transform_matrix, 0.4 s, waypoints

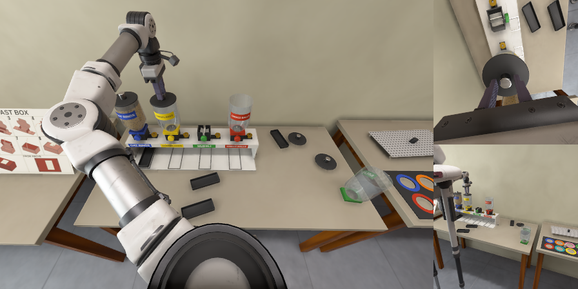R 828 225 378, 0 -1 -100, -100 0 0, 35. Base. Head 1 49. Camera 249 1 732, 66 1 -75, 1 -100 0
matrix: 0.000 -1.000 0.005 0.828 -1.000 0.000 -0.006 0.225 0.006 -0.005 -1.000 0.378; gripper: 0.035
base: 0.000 0.000 0.000
head: 0.009 0.848

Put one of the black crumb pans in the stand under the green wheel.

matrix: 0.005 -1.000 0.005 0.796 -1.000 -0.005 -0.002 0.204 0.002 -0.005 -1.000 0.411; gripper: 0.074
